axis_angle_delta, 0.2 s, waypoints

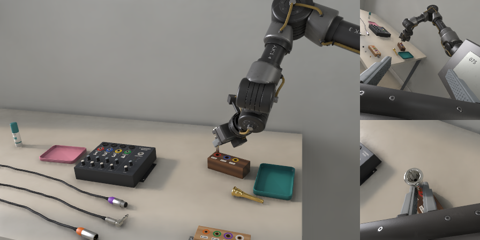R 314 -742 909, -5 -73 -68, -100 7 0, 12. L 419 47 1151, -31 -95 -10, -93 28 24, 110. Camera 957 -26 1405, -52 -75 -40, -81 59 -5

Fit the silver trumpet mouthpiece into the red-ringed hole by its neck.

right position: -0.1 -0.1 -0.2; rotation: -0.12 -0.92 -0.38 0.4; gripper: 0.0
left position: -0.1 0.1 0.0
